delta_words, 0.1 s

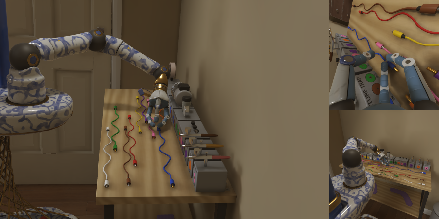R 5 622 1494, -5 64 -77, 4 77 64, 23, tips 0 -32 147, 12 7 147, -12 7 147. Base. Camera 660, 2 35 94, 100 -6 0

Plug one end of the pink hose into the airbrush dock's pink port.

R left 2 down 10 near 24 cw 1 close 1t500500500i500500500m500500500 B500500500
